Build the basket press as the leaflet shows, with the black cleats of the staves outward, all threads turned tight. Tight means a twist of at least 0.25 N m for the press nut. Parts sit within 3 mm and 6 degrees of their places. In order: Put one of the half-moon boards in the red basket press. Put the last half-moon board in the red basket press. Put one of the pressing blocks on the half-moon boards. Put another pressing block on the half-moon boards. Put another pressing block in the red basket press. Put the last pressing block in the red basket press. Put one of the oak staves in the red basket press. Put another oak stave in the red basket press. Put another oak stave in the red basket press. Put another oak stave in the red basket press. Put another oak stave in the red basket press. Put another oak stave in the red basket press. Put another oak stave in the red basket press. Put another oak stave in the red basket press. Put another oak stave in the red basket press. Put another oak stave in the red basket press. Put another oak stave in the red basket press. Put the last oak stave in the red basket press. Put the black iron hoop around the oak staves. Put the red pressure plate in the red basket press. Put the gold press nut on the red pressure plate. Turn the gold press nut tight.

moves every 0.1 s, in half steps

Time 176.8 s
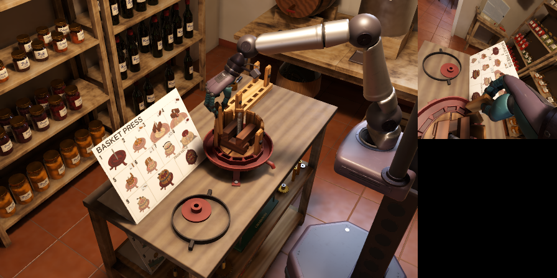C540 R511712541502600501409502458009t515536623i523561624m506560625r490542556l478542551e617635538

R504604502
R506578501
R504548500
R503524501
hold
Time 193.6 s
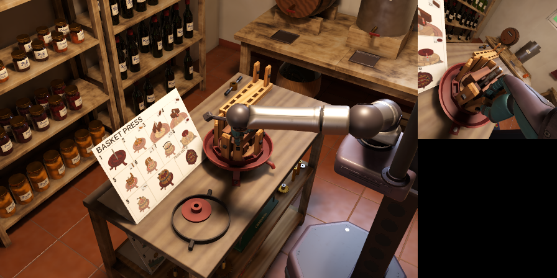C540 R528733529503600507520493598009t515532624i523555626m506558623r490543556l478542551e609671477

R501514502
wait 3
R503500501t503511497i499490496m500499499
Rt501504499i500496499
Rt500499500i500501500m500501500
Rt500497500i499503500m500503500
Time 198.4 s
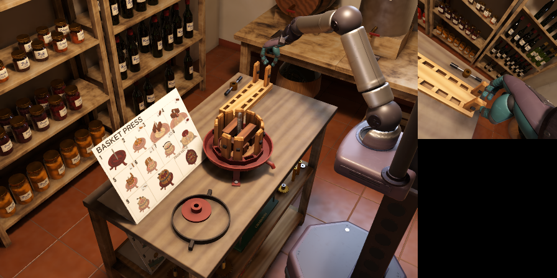C540 R572738672499600500419499559021t515529624i524565625m507565625r490540566l479539560e619647582

hold
hold
R501500497
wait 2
R499518498500498500500
R498538497
R498552497499498498500
R498546497501498497500
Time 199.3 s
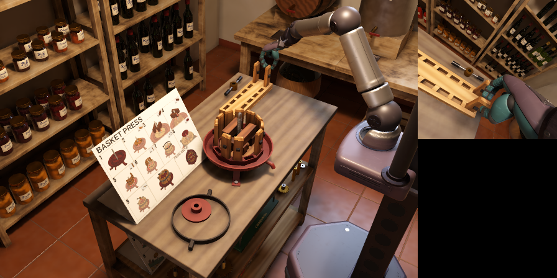C540 R571743671500600500418500558021t515529624i524565625m507565625r490540566l479539560e618649584

R499528498
hold
hold
Rt500504500i500496500m500496500
hold
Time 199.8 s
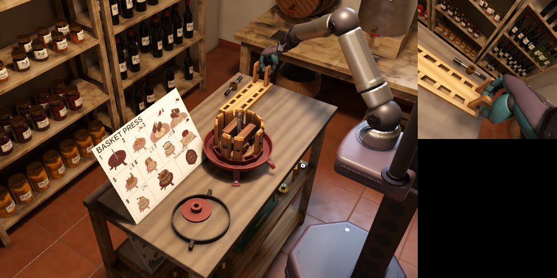C540 R571747671501600500418500557021t515529624i524565625m507565625r490540566l479539560e618650586

Rt500504500i500495500
Rt500503500i500495500m500496500
Rt500503500i500495500m500496500
Rt500499500i500495500m500496500
Rt500503499i499499499m500500499
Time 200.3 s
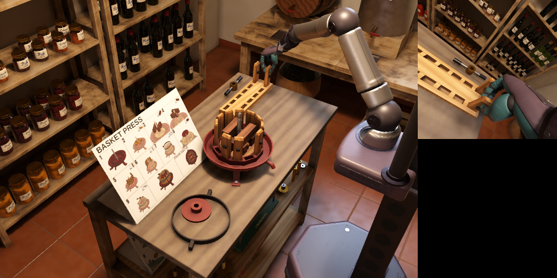C540 R571747671501600500418500557011t515532625i524558626m507559625r490540566l479539560e618650586

R502500499t501510497i499497498m499498498r500501498l500500498
Rt502518494i498495497m499496497r500500497
Rt502517494i499493497m499493497l501500497
Rt502515495i499492497r500500497
Rr500500497l501501498
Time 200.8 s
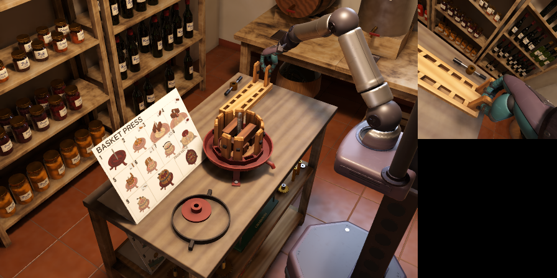C540 R571747671501600500418500557009t515535623i524559625m506559624r490540563l479539557e618650586

Rl501501498
Rr500500497l500500498
Rl500500498
hold
R502494499t501514495r500501498l500501498
R500474500
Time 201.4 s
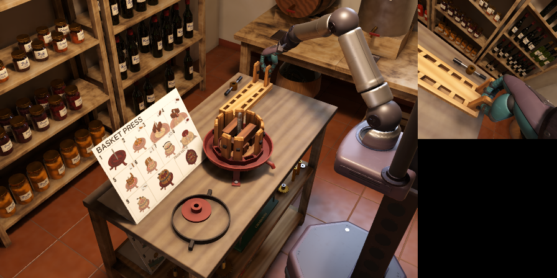C540 R571747671501600500418500557009t515535624i524559625m506559624r491541558l479541553e618650586

R501446502499500503500
R500408500r499501498l500501498
R502378499
R501354497500500500500e505466452
R501344494500504500500r500502499
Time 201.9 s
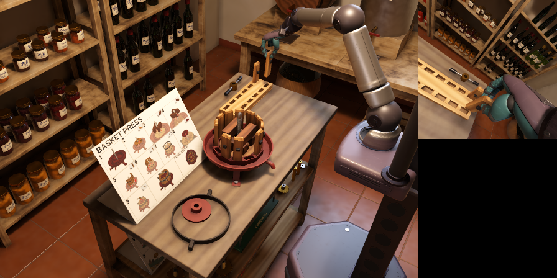C540 R571725672500600500418499557009t515535624i524559625m506559624r490542556l478542551e620645580

R499342484500506500500
R496346472500510500500
R490358444500510500500
R485378417500512500500
R477416386500514500500
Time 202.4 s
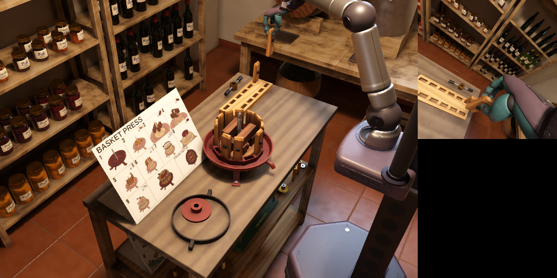C540 R569698664499600500422499562009t515535624i524559625m506559624r490543556l478542551e623637566

R472454364500514500500
R468482350500514500500
R467494345500514500500
R467498345500514500500
R468498347500516500500
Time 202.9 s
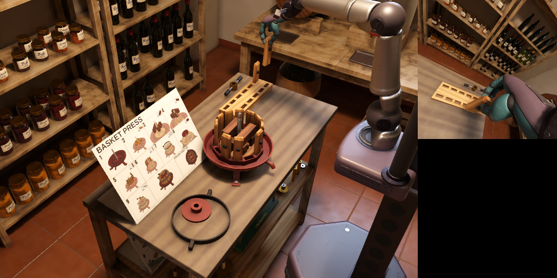C540 R562692633499600501429499570009t515535624i524559625m506559624r490543556l478542551e636628544

R468498347500516500500
R468498347500516500500
R468498347498516501500
R468498347498516501500
R468498347500518500500
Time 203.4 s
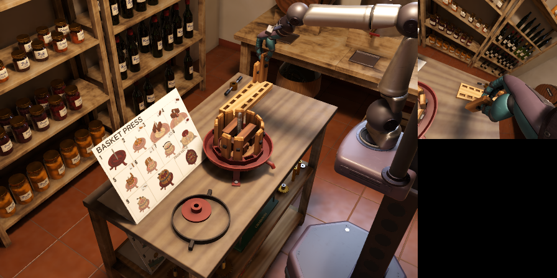C540 R554692597499600501438499579009t515535624i524559625m506559624r490543556l478542551e652626538

R468498347500518500500
R468498347500516500500
R467498345498516501500
R468498347500514500500
R468500347500514500500
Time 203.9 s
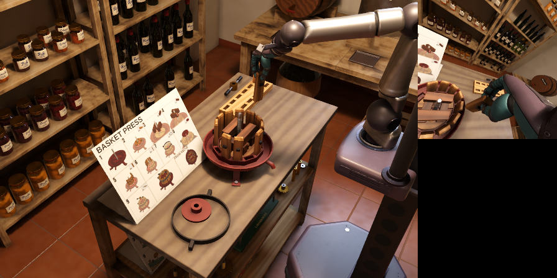C540 R547691565499600502448498585009t515535624i524559625m506559624r490543556l478542551e653626538

R468502347500514500500
R469510349498514501500e446506463
R470532357498512501500
R474560374498510501500
R484598415
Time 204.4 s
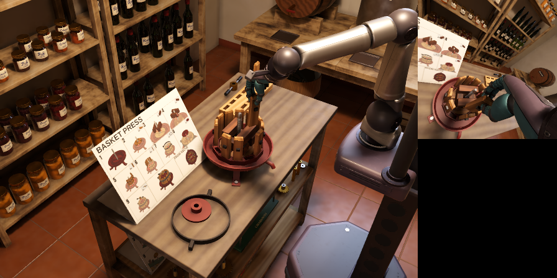C540 R540698534499600502456498590009t515535624i524559625m506559624r490543556l478542551e642627531

R493624455499504498500
R501630487
R503618498
R503592501
R503566501
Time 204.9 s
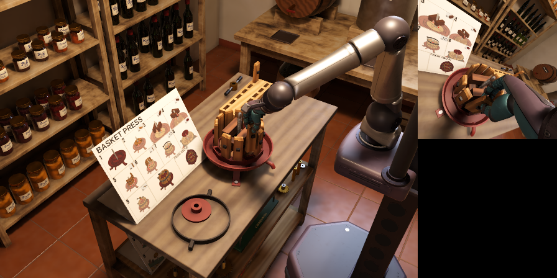C540 R540723531500600502457498590009t515535624i524559625m506559624r490543556l478542551e632630524

R501536502
hold
R504502502
hold
hold
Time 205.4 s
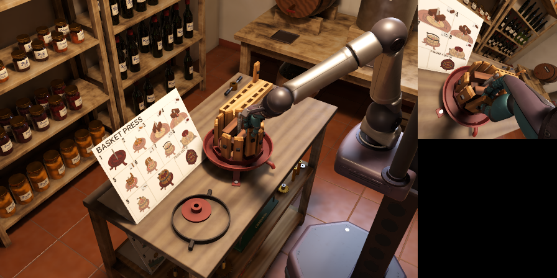C540 R540726531499600501457498590009t515535624i524559625m506559624r490543556l478542551e630631523

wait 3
R502498503
hold
hold
R502504499506504501500
R501512497510504501500
R501522494510504501500
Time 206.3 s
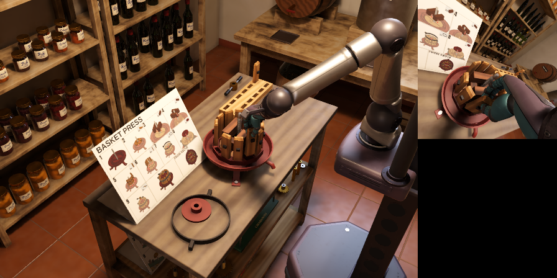C540 R540727531499600504458496591009t515535624i524559625m506559624r490543556l478542551e629632522

R501526497
R503528501
R503526501
R503526501
R503526501
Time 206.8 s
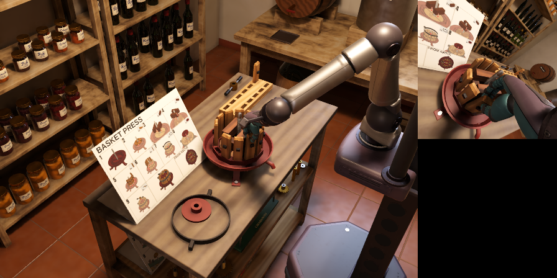C540 R539732531499600506459494591009t515535623i524559625m506559624r490543556l478542551e626633520

R503520501
R503514501
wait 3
Rt500511497i498493498m500495498
Rt500504499i499498499m500498499
Rt500499500i500501500m500501500
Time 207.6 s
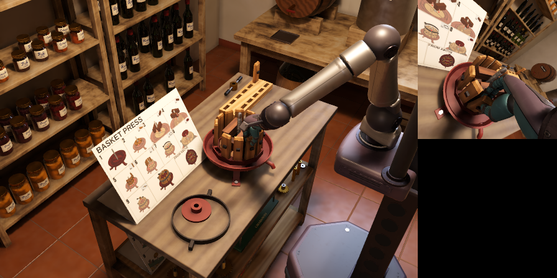C540 R539736531499600506459494591010t515534624i523559625m506559624r490543556l478542551e624634519

Rt500497500i501504500m500503500
Rt500497500m500503500
hold
Ri500502500m500502500r500499502l500499501
Rt501498500i500502500m500502500r500496503l500498505
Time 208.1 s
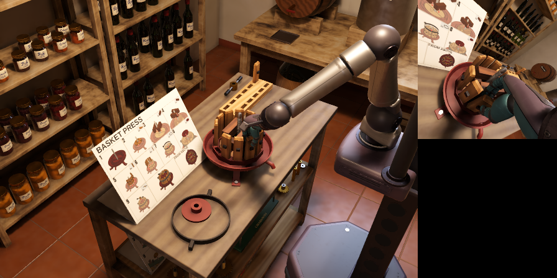C540 R539736531499600506459494591016t514531624i524562625m506562625r490543556l478542551e624634519

R501496502r500499505l500499504
R501480502r500499504l501498504
R501460502m500501501r500500507l501499504
R503438501t500499501r500499505l501499504
R504428502r500500504
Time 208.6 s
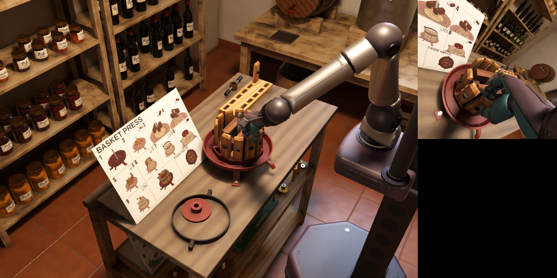C540 R539731531499600506459494591020t515529624i524564625m506565625r490540564l479539558e627633520

R503434501r500500502
R503448501l500500501
R503470501
R503484501i499501501
hold
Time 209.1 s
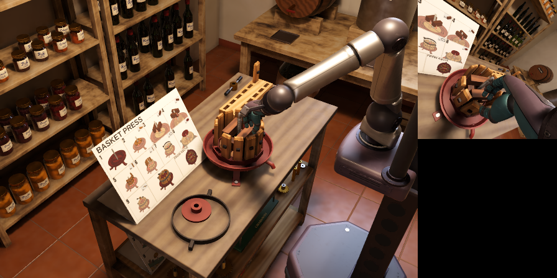C540 R539721531499600506459494591021t515528625i524564625m506565626r490540566l479539559e631631523

hold
hold
B500504500
B499515500
B499531500
B498545500
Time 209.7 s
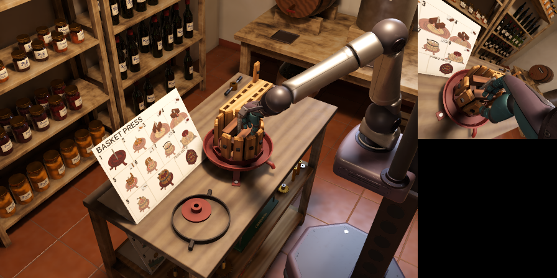C540 R538720529499600506459494591022t515528625i523565626m506565626r490540566l479539559e628631518

B498552500
B498551500
B498544500
B499531500
B499514500
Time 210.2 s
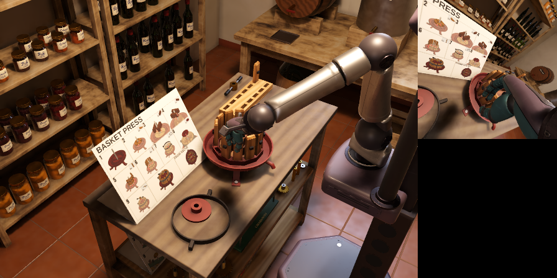C540 R523721507499600506459494591022t515528625i523565626m506565626r490540566l479539559e615631499

hold
hold
hold
hold
hold
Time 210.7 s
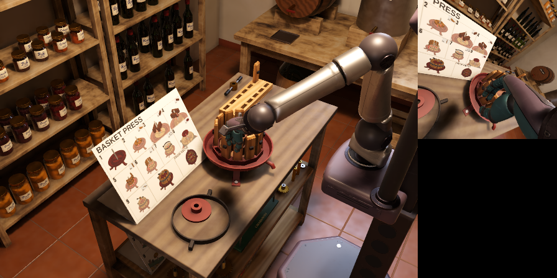C540 R523721507499600506459494591022t515528625i523565626m506565626r490540566l479539559e614631499

hold
hold
hold
R503492501e499494498
R503480501e499482498
R503462501e499464498
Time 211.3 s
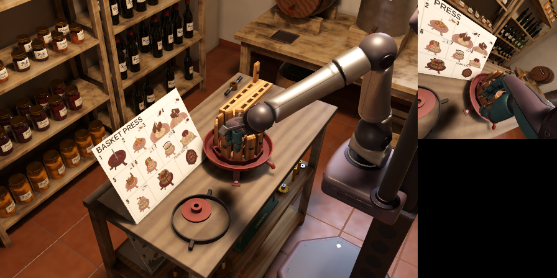C540 R523720507499600506459494591022t515528625i523565626m506565626r490540566l479539559e614630499

R503446501e500452500
R503434501e501446502
R503434501e501446502
R503440501e500446500
R501444502e500446500
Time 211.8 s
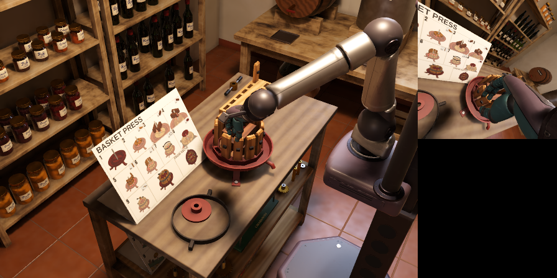C540 R523707507499600506459494591022t515528625i523565626m506565626r490540566l479539559e615619499

R501446502e497448499
R501448502e497448499
R503448501e499448498
R503448501e499448498
R503450501e499448498
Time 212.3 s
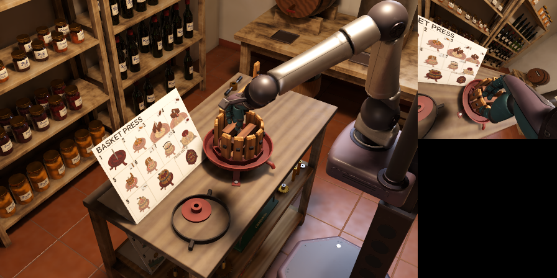C540 R523697507499600506459494591022t515528625i523565626m506565626r490540566l479539559e615608499

R503458501e495450496
R503472501e495462496
hold
hold
hold
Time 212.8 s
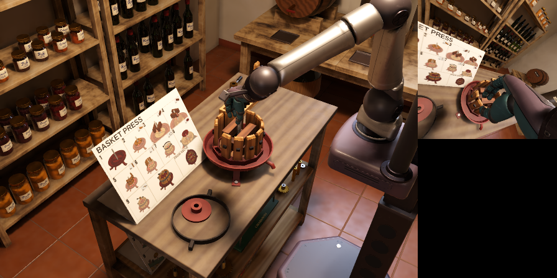C540 R523691506499600506459494591022t515528625i523565626m506565626r490540566l479539559e614601499

hold
R503496505
R508490523t500496500i500504500m500504500
R512486549500498500500
R521484589500496500500
R528486622498492501500
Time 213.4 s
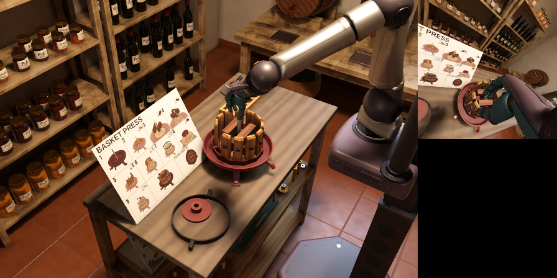C540 R524689513499600506458494590029t515525625i523569626m506569626r490540566l479539559e617600501

R534490647498492501500
R535494655498490501500
R536496660500490500500
R536498660500488500500
R536498660500488500500
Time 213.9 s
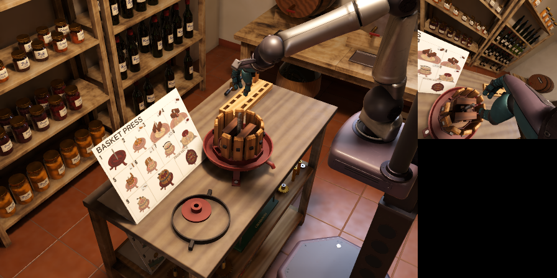C540 R531688545499600505451495587030t515524625i523569626m506569626r490540566l479539559e625597510

R536498660500488500500
R536498660500488500500
R536498660498488501500
R536498660498488501500
R536498660500486500500
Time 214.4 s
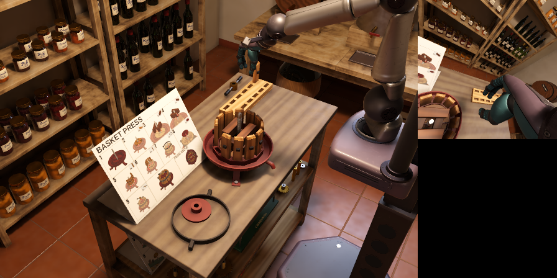C540 R537688575499600503445496583030t515524625i523569626m506569626r490540566l479539559e624597515

R537498662500486500500
R537498662500486500500
R539500660500486500500
R539498660500484500500
R539498660500484500500
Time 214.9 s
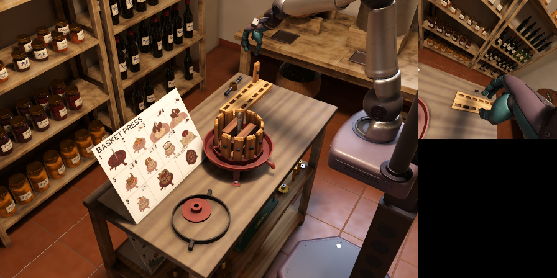C540 R544688612499600502436498577030t515524625i523569626m506569626r490540566l479539559e615600529

R539498660500486500500
R538498659500486500500
R538502659500486500500
R536508657498486501500
R536522653498488501500
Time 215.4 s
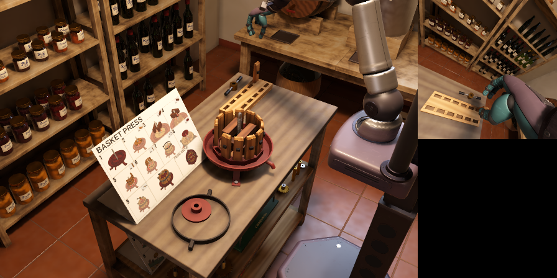C540 R552689646500600501428499569030t515524625i523569626m506569626r490540566l479539559e613610554

R533548645500488500500
R530574633500488500500
R525604610500488500500
R521624589500490500500
R517640563500490500500
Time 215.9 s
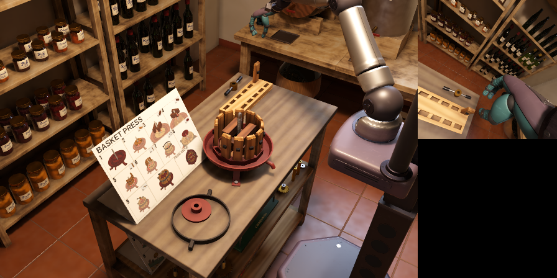C540 R557705674500600500422500563030t515524625i523569626m506569626r490540566l479539559e613631580

R511646543501490502500
R506638525501492502500
R504622514501494502500
R503594505502496499500
R501568502
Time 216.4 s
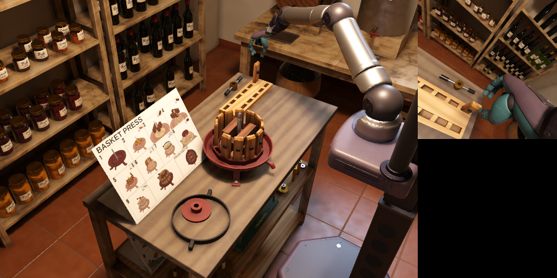C540 R559733680500600499419500558030t515524625i523569626m506569626r490540566l479539559e614649591

R501538497502498499500
hold
hold
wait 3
R500496496
hold
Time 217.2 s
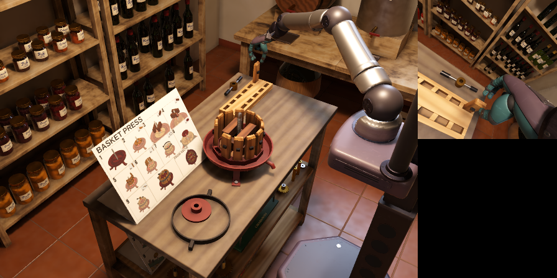C540 R559738680500600500418500557030t515524625i523569626m506569626r490540566l479539559e614651592

hold
R500498496
hold
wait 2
R501518497t500502500i500498500m500498500
R501538497t500503500m500499500e491526508
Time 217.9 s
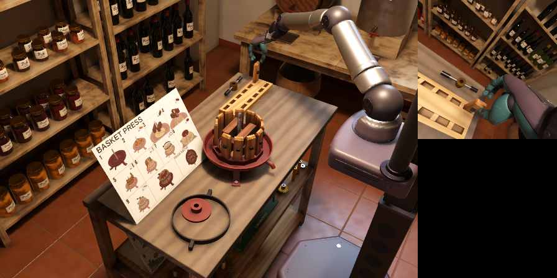C540 R559738680500600500418500557030t515524625i523569626m506569626r490540566l479539559e614651592

R501552497t500508499i500496499m500497499r500500499e492532510
R499546498t500502499i500498499m500499499r499500500e492530510
R501530497t500507498i500495499m500496499r500500499l500500499e497520507
Rt500499500i500501500m500501500r500500501l501500500
Rt500505499i500498500m500498500r500500499
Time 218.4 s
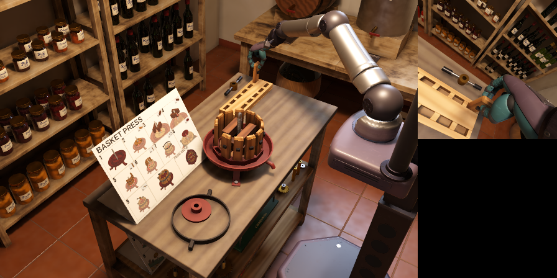C540 R558747680500600500418500557018t515531623i523564625m506565625r490540566l479539559e613656593

Rt500501501i500497501m500497501r500500501l500500501
Rt500502501
Rt500501501i500495500m500496500
Rt500503501i500493500m500495500
Rt500505500m500495500
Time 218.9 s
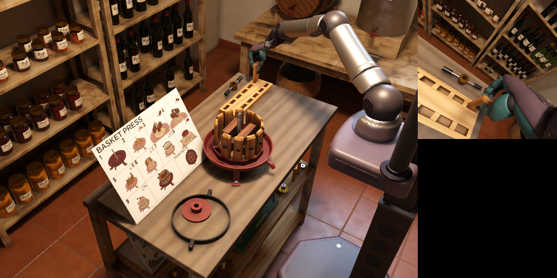C540 R559747680500600500418500557012t515533625i524560626m506561625r490540566l478539560e613656593

Rt500500499i500499500m500495500
Rt500506498i500496498m500499499r500500499
Rt501513496i499493497m500496497r500500498l501501498
Rt502520494i498490497m500495497r500500497
Rt502520494i498490497m500492497r500500497l501500497
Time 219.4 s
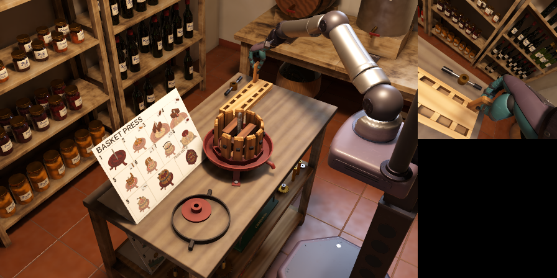C540 R559747680500600500418500557010t515534625i524558626m506559625r490540565l479539559e613656593

Rr500500497l501500497
Rm499492496r500500497
Rr500500497l500500498
Rr500500497l500500498
hold
Rt503518493r500501497l500501498
